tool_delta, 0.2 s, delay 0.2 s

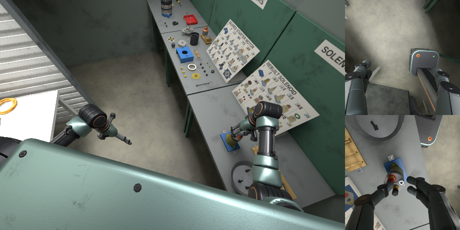R 350 702 293, -9 100 1, -100 -9 1, 28, tips 0 -28 148, 12 17 147, -12 17 146. L -285 681 256, 0 100 0, 97 0 -25, 126, tips 0 75 145, 12 -74 147, -12 -74 147. Base. Camera 1660, 0 86 50, 100 0 0

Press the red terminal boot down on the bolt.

R500500496499501500503t500503500i500500500m500500500 L502502500500500500500 B500500500
